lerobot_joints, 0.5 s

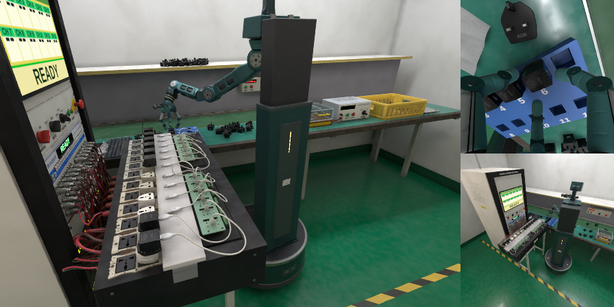R joints -33 52 50 41 -93 111, 503 372 73, -7 1 -100, 33 -94 -3, 60, tips 0 -38 152, 33 19 152, -33 19 152. Torso joints 590. Base. Camera -973 713 540, 81 -41 -41, -46 -89 -2
{"j1.pos": -33.2, "j2.pos": 51.8, "j3.pos": 50.1, "j4.pos": 41.3, "j5.pos": -92.6, "j6.pos": 110.5, "grip.pos": 40, "thumb_x.pos": 0.0, "thumb_y.pos": -38.5, "thumb_z.pos": 151.9, "index_x.pos": 32.9, "index_y.pos": 19.0, "index_z.pos": 152.5, "middle_x.pos": -32.7, "middle_y.pos": 18.9, "middle_z.pos": 152.1, "t1.pos": 589.8, "forward.pos": 0.0, "left.pos": 0.0, "turn_left.pos": 0.0}

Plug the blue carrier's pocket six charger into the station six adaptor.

{"j1.pos": -33.3, "j2.pos": 51.2, "j3.pos": 47.3, "j4.pos": 41.0, "j5.pos": -89.8, "j6.pos": 108.3, "grip.pos": 40, "thumb_x.pos": 0.0, "thumb_y.pos": -38.5, "thumb_z.pos": 151.9, "index_x.pos": 32.7, "index_y.pos": 19.6, "index_z.pos": 152.4, "middle_x.pos": -32.9, "middle_y.pos": 18.7, "middle_z.pos": 152.1, "t1.pos": 589.8, "forward.pos": 0.0, "left.pos": 0.0, "turn_left.pos": 0.0}
